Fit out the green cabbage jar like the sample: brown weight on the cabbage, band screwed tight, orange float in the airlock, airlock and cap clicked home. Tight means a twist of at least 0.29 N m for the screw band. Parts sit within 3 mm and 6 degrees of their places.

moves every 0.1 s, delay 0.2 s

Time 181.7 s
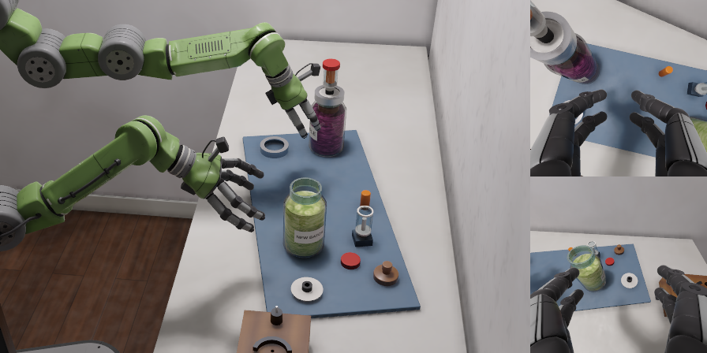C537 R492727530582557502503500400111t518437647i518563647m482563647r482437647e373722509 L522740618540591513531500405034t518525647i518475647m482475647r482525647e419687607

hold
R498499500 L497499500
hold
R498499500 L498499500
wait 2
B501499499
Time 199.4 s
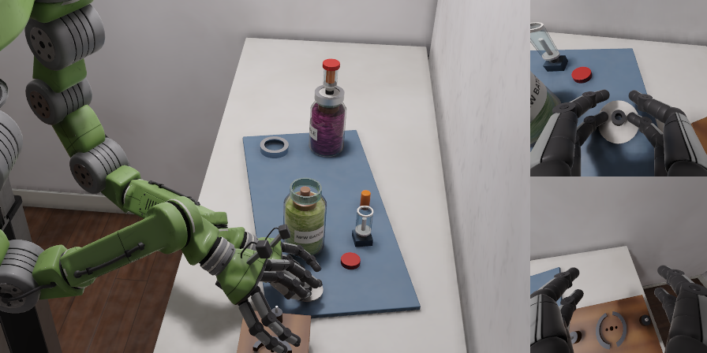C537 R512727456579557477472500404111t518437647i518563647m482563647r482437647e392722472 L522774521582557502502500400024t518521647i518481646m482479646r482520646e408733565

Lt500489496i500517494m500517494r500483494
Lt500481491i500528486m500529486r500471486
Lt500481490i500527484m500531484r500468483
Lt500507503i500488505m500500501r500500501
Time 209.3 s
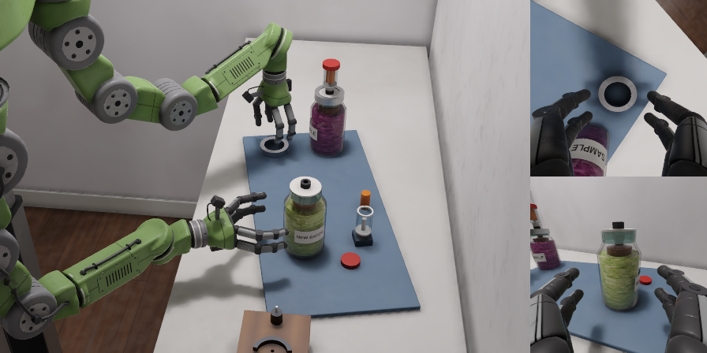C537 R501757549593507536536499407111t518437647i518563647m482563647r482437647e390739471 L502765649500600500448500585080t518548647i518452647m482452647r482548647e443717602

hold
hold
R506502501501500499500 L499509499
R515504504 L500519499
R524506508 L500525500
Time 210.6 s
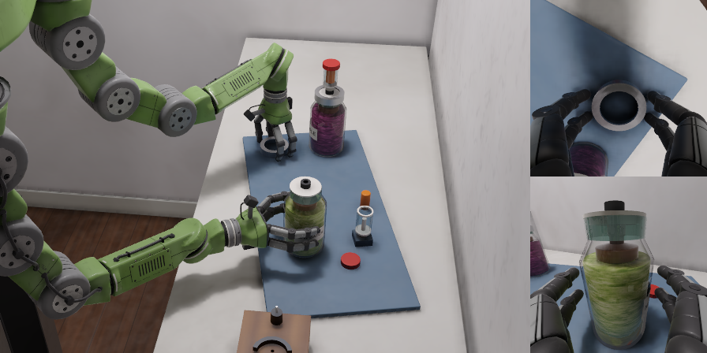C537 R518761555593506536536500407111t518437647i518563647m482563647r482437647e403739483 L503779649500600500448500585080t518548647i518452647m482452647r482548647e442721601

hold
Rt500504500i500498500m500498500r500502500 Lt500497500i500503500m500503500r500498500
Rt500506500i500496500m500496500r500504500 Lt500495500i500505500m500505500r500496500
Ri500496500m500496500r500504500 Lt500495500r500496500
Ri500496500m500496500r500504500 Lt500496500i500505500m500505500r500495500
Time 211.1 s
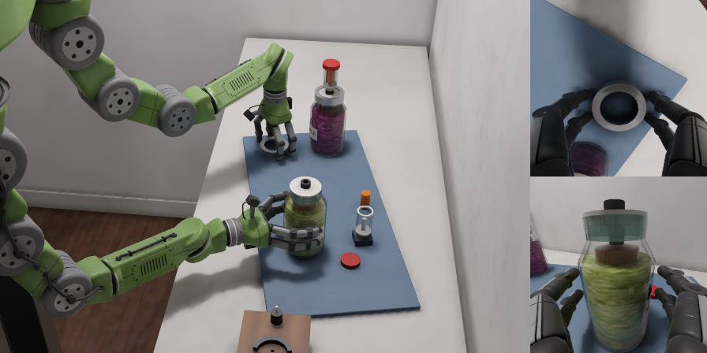C537 R519761555593507536536500407109t518438647i518563647m482563647r482437647e404739483 L503779649500600500448500585079t518547647i518453647m482453647r482548647e442721601

Rt500501500i500496500m500496500r500504500 Lt500496500i500505500m500505500r500495500
Rt500501500i500495500m500496500r500504500 Lt500496500i500505500m500505500r500495500
Rt500502500i500495500m500495500r500505500 Lt500495500i500505500m500505500r500495500
Rt500503500i500495500m500495500r500505500 Lt500499500i500502500m500502500r500498500
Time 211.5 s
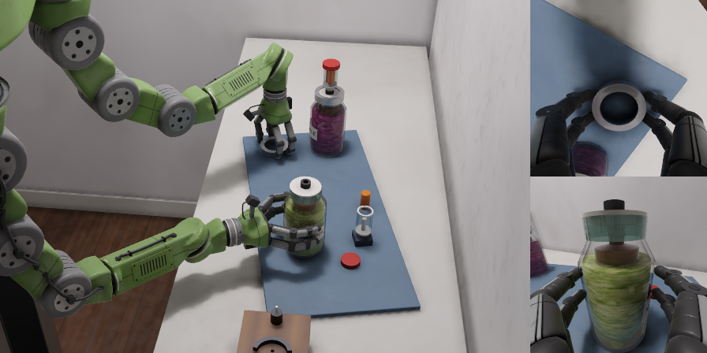C537 R519761555593507536536500407099t518443647i518558647m482558647r482442647e404739483 L503779649500600500448500585067t518542647i518459647m482459647r482542647e442721601

Rt500503500i500495500m500495500r500500499 Lt500495499i500508499m500508499r500492499
Rt500503500i500495500m500495500r500499500 Lt500490499i500515498m500515498r500485498
Rt500501500i500497500m500497500r500504500 Lt500487498i500518497m500519497r500482497
Rt500506501i500491501m500491501r500511501
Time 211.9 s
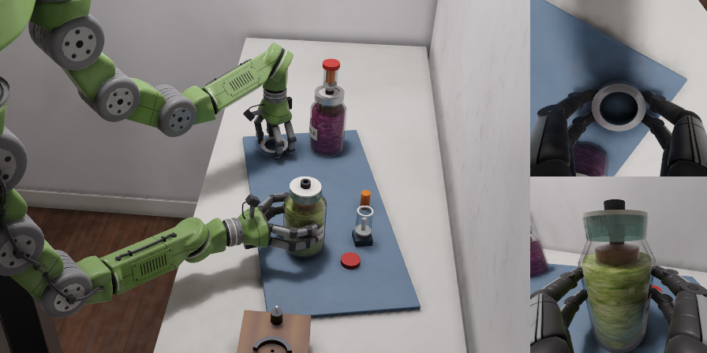C537 R519761555593507536536500407091t518445646i518552647m482552647r482444646e404739483 L503779649500600500448500585063t518540647i518461647m482461647r482540647e442721601

Rt500511501i500484500m500484500r500518501 Lm500517497
Rt500513501i500482500m500482500r500520501
Rr500519500 L499498499i500517497
Ri500482499 L499494499
Rm500482499 L499489498
L500482492500497500500
L502476484500492500500
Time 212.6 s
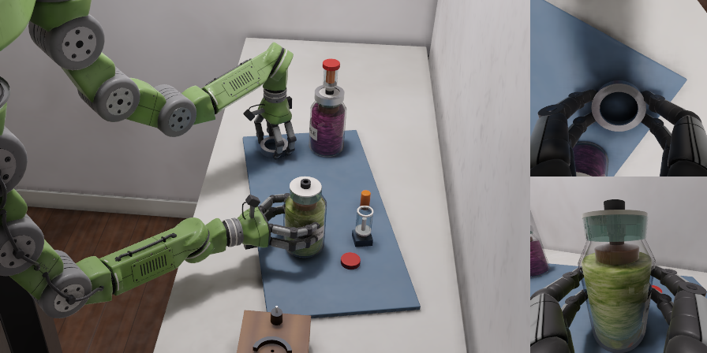C537 R519761555593506536537500407088t518446647i518551647m482551647r482447647e404739483 L503778649500600500448500585062t519539647i518462646m482461646r482539647e442721601

L505472473500487500500
L507470464500483500500
L508470457500480500500
L509471454499478500500
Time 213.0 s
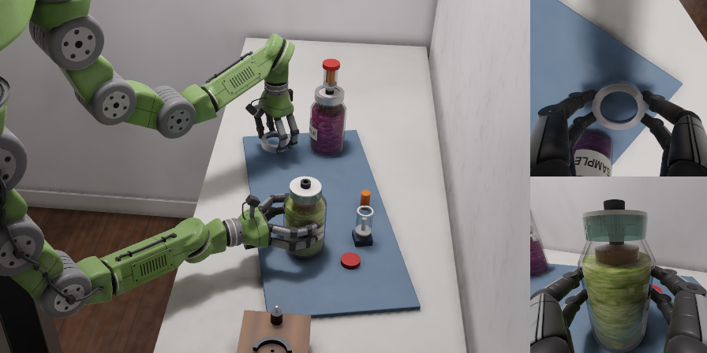C537 R519761555593506537537500407088t518446647i518550647m482551647r482447647e404739483 L504769643500600500439500579061t519539646i518462646m482462646r482539646e442720598

L510471453499477500500e505488483
Re502496502 L510471453499477501500e504480482
Re501499501 L509471453499478501500e504476482
Re501502501 L509472453499478500500e504476482
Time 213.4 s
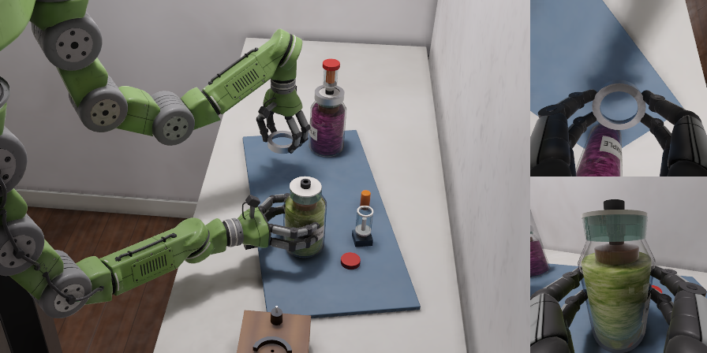C537 R519761555593506537537500407088t518446647i518550647m482551647r482447647e404738483 L509756624501600501417500556061t519539646i518462646m482462646r482539647e443719591

Re501502501 L510470453499478500500e504475483
Re501502501 L509471453499478500500e505474483
Re501502501 L509471453500477500500e506473483
Re501502501 L509471453499477500500e507472483
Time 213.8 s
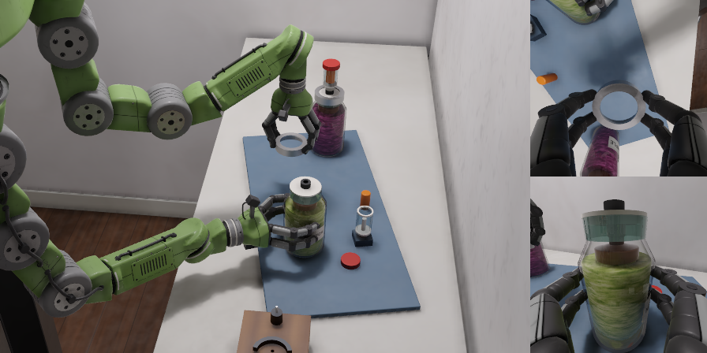C537 R519761555593506537537500407088t518446647i518550647m482550647r482447647e404738483 L513744605500600500404500526061t519539646i518462646m482462646r482539646e444709583

L509471454499478500500e508473484
Re501499501 L509472454499478500500e509473483
L507478453500478500500e507478483
Re501500501 L503486453500478500500e505484482
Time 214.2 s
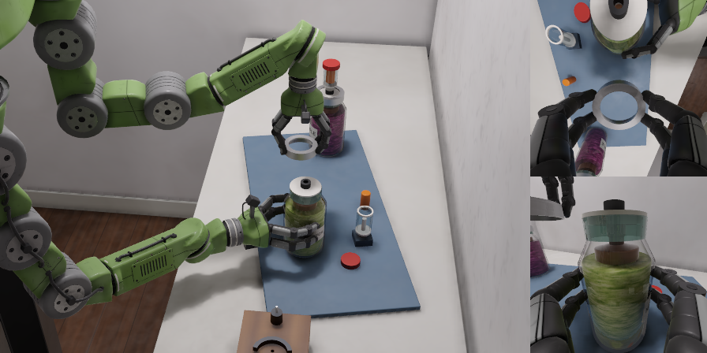C537 R519761555593506537537500407088t518446647i518550647m482550647r482447647e404739483 L518732585500600500400500493061t519539646i518462646m482462646r482539646e446697575

L499495455499479500500e501495483
L496504459499482500500e499503485
L496507469499487500500e498505489
L496506480500491499500e498506493
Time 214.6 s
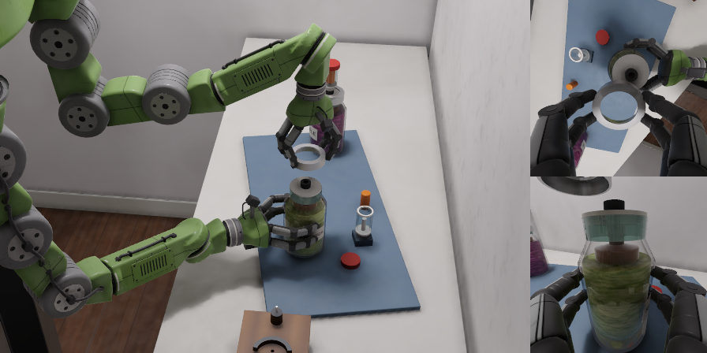C537 R519761555593506537537500407088t518446647i518550647m482550647r482447647e404739483 L521726565500600500408500461061t519539646i518462646m482462646r482539646e448690568

L497503490500495499500e499505497
Le501502499
L499499499499500500500
hold
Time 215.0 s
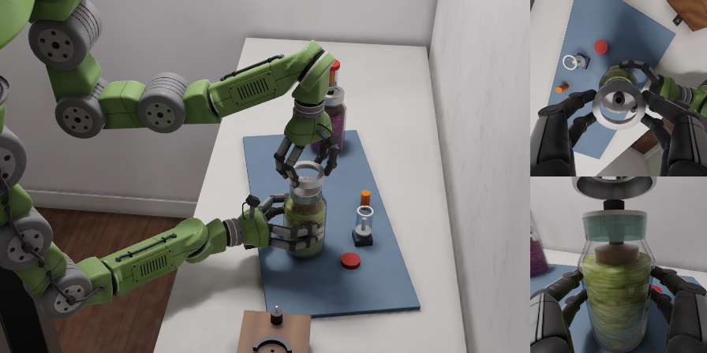C537 R519761555593506537537500407088t518446647i518550647m482550647r482447647e404739483 L520729556500600501414500448061t519539646i518462646m482462646r482539646e447692564

hold
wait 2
L498500500
hold
hold
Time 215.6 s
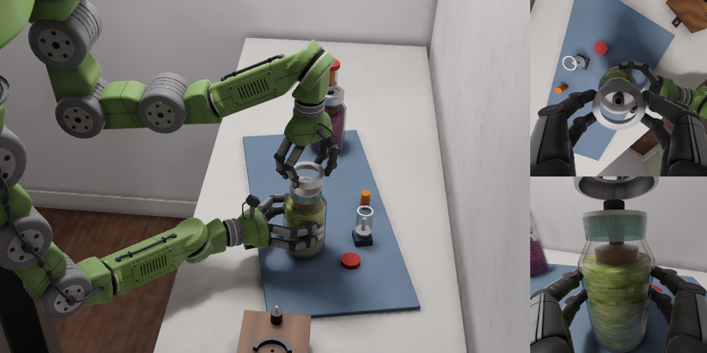C537 R519761555593506537537500407088t518446647i518550647m482550647r482447647e404739483 L520729556500600500415500448061t519539646i518462646m482462646r482539646e447692564

hold
L499504501501500500500
L499510501502500500500
L498514500502500500500
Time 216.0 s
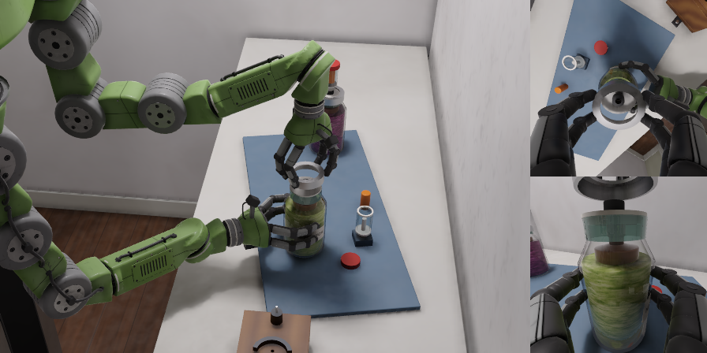C537 R519761555593506537537500407088t518446647i518550647m482550647r482447647e404739483 L520730556500600500414500448061t519539646i518462646m482462646r482539646e447693564

L498513500
L498511500
L499509499
L499505499
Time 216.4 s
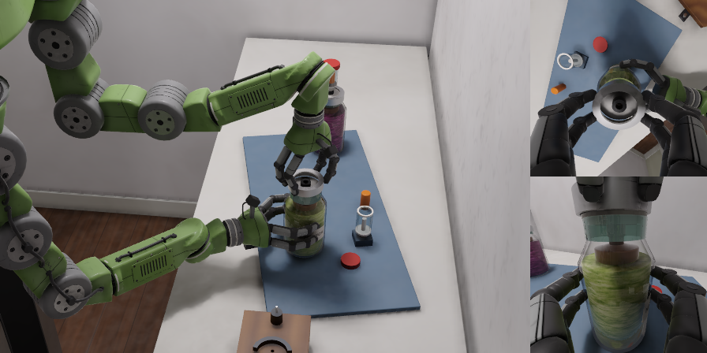C537 R519761555593506537537500407088t518446647i518550647m482550647r482447647e404739483 L519735556500600502414501448061t519539646i518462646m482462646r482539647e447697564

Li501517497m501517497r501483497
L498500500i501517497m501517497r501483497
Li501517497m501517497r501483497
L498500500500502500500i501517497m501517497r501483497
L498500500500510500500i501517497m501517497r501483497
L498500500501522500500i501517497m501517497r501483497
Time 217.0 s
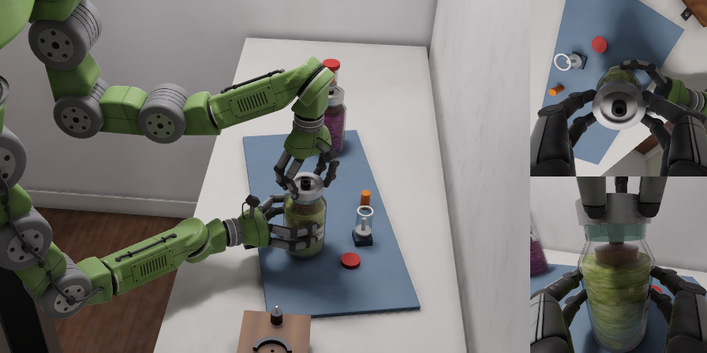C537 R519761555593506536536500407088t518446647i518550647m482550647r482446647e404739483 L520737556500600502414501448061t519539646i518462646m482462646r482539646e447698564

L498500500501536500500i502517497m502517497r502483497
L498500500500547500500i502517497m502517497r502483497
L498500500500551500500i502517497m502517497r502483497e496490501
L498500500501552500500i502517497m502517497r502484497
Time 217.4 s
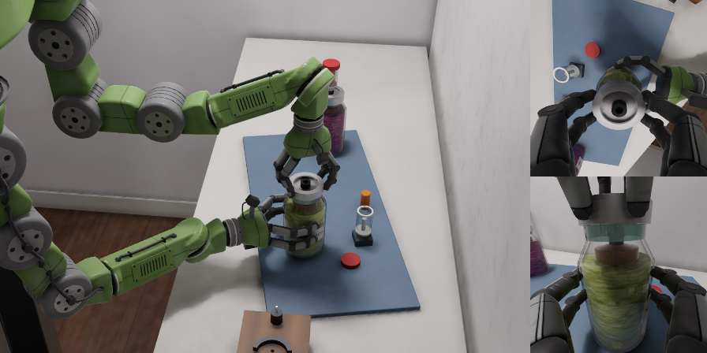C537 R519761555593506536536500407088t518446647i518550647m482550647r482446647e404739483 L520737556500600502403501477061t519539646i518462646m482462646r482539646e446697564

L498500500501553500500i502517497m502517497r502484497
L498500500500553501500i502517497m502517497r502484497
L498500500500553501500i502517497m502517497r502484497
L498500500500552500500i502517498m502517498r502484498e498498501
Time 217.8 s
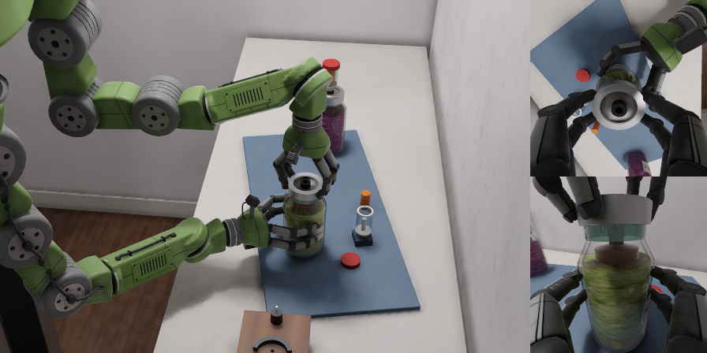C537 R519761555593506536536500407088t518446647i518550647m482550647r482446647e404738483 L519737556502600502414501550061t519538646i518461646m482461646r482539646e444694564

L497500500500552500500i502517498m502517498r502484498
L498500500501552500500i502517497m502517497r502484497e501502500
L498500500501553500500i502518497m502518497r502484497
L498500500501553500500i502518497m502518497r502484497e501501501
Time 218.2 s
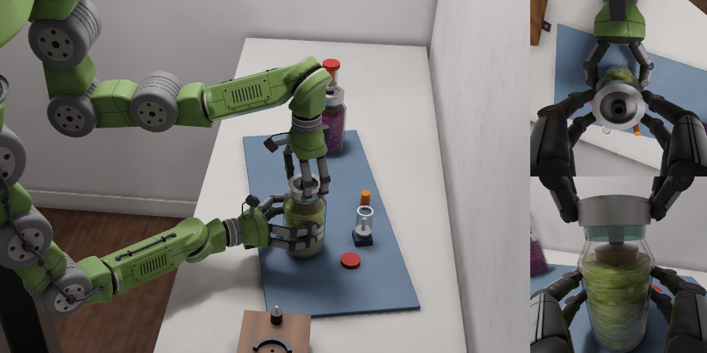C537 R519761555593506536536500407088t518446647i518550647m482550647r482446647e404738483 L519737556502600500473501596061t519538646i518461646m482461646r482539646e443692565

L498500501500552500500t499490498i502518497m502517497r502484497
L498500501500552500500i502518497m502517497r502484497e502498501
L498500501501553500500i502518497m502517497r502484497e503500500
L498500501501553500500i502517498m502517498r502483498
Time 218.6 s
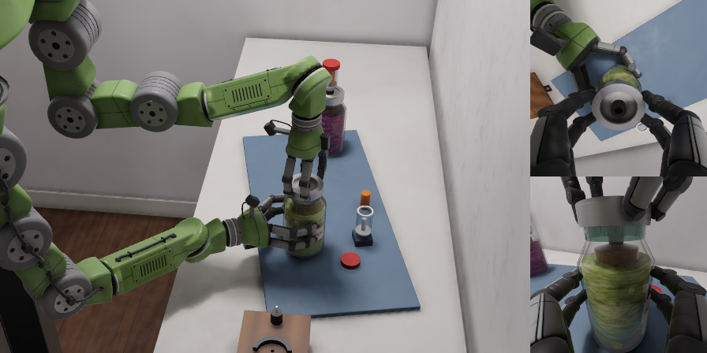C537 R519761555593506536536500407088t518446647i518550647m482550647r482446647e404739483 L519738556502600499548501588061t519538646i518461646m482461646r482539646e443692565

L499500501501552500500i502517498m502517498r502483498e503498500
L499500501501552500500i502517498m502517498r502483498e503500500
L499500501501552500500i502516497m502517497r502483497
L499500501500552500500i502516497m502516497r502483497e502499500
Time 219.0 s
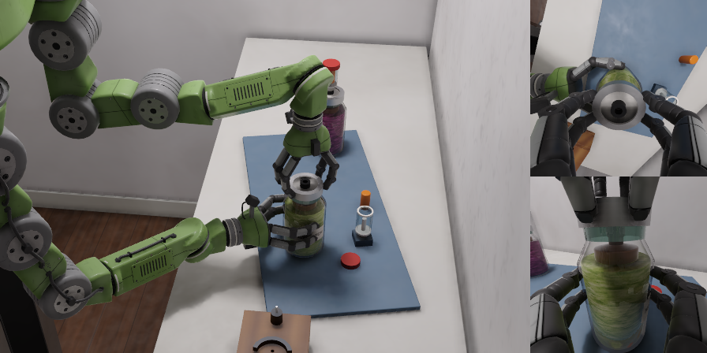C537 R519761555593506536536500407088t518446647i518550647m482550647r482446647e404739483 L519738556500600498596501529061t519539646i518462646m482462646r482539646e444691565

L499500500500553500500i502516497m502516497r502483497
Re501499500 L499500500500553499500i502516498m502516498r502482498e502501499
L499500500500552499500i502516498m502515498r502482498e502503499
L499500500501551500500i502516498m502515498r502483498e502501499
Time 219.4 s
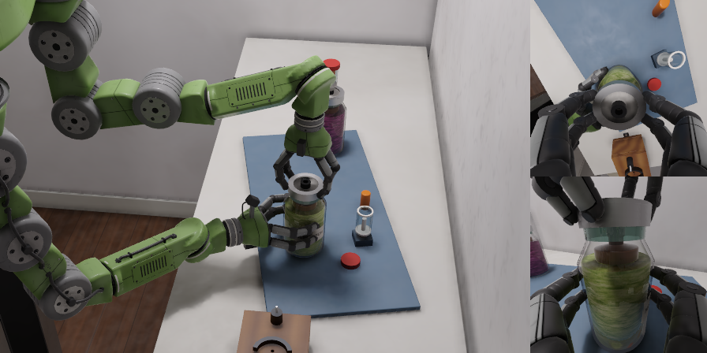C537 R519761555593506536536500407088t518446647i518550647m482550647r482446647e404740483 L519738556498600499589501454061t519539646i518462646m482462646r482540646e445690565

L499500500501552500500i502515498m502515498r502482498e502499499
L499500500500551500500i502515498m502515498r502482498e501500499
L499500500500541500500i502516498m502515498r502482498
L499500500500529500500i502516498m502516498r502482498e501499500
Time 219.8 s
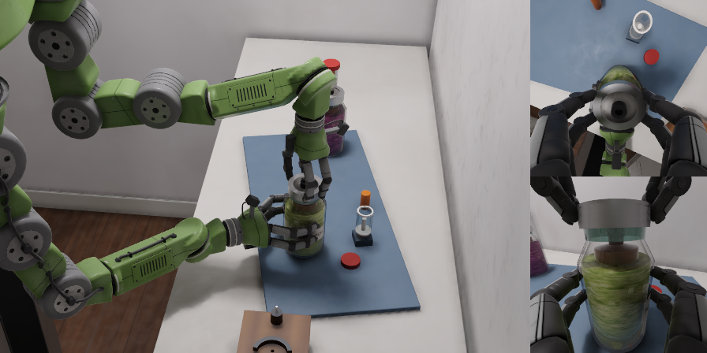C537 R519761555593506536536500407088t518446647i518550647m482550647r482446647e404739483 L519738557498600501532501405061t519539646i518462646m482462646r482540646e445690565

L499500500500516500500i502516497m502516497r502482497
Li502516497m502516497r502482497
L499500500500501500500i502516497m502515497r502482497
Li502516498m502515498r502482498
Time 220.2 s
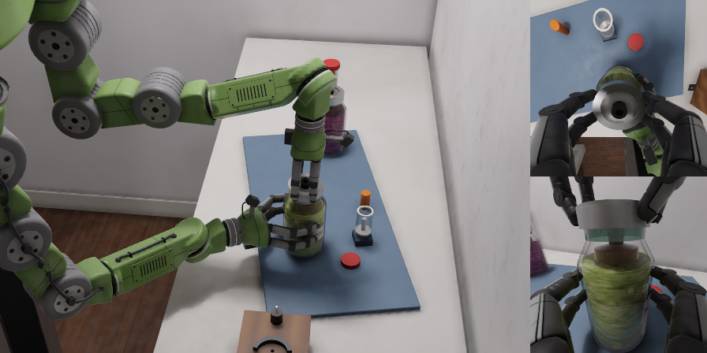C537 R519761555593506536536500407088t518446647i518550647m482550647r482446647e404739483 L520738557498600501486501401061t519539646i518462646m482462646r482540646e445689565

Li502515498m502515498r502482498
Lt499491499i502512498m502512498r502487498
Lt500497500i501504500m501504500r501495500
L499499500t500501500i500499500m500499500r500501500
Lt500501500i500499500m500499500r500501500
L499498499t500501500i500498500m500498500r500501500
Lt500502500i500498500m500498500r500502500
L498497499500498500500t500505500i500493500m500493500r500505500
L498498499500489500500r500505500
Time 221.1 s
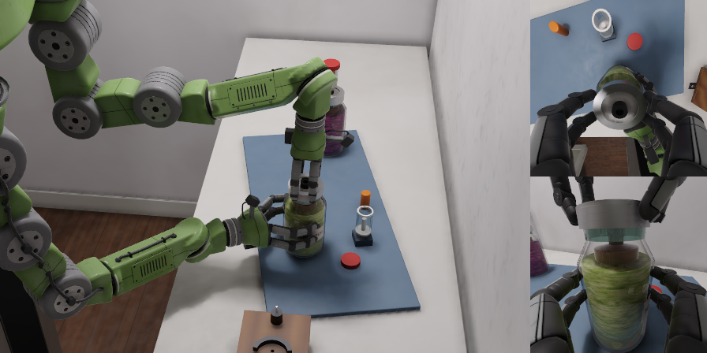C537 R519761555593506536536500407088t518446647i518550647m482550647r482446647e404739483 L520738557498600501485501401066t519542646i518460647m482460646r482543647e445689565

L499499500500478500500t500502500r500502500
L499500500500465499500
L499499500500454499500
L498500499500450500500
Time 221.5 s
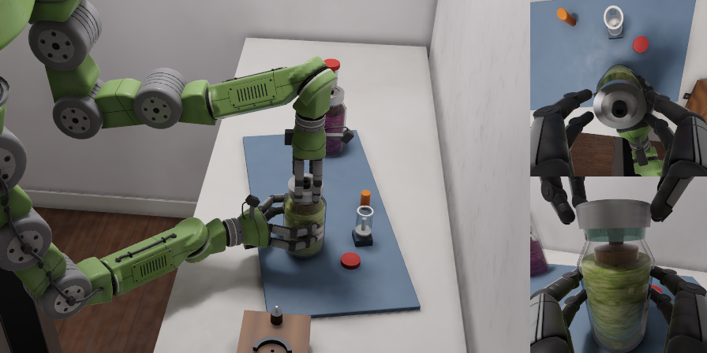C537 R519761555593506536536500407088t518446647i518550647m482550647r482446647e404739483 L520737557498600500508501400076t519546646i518454647m482454646r482547647e445690565

L498499499500449500500
L498499499500449500500
L498500499500449500500e501504500
L498500499500449500500
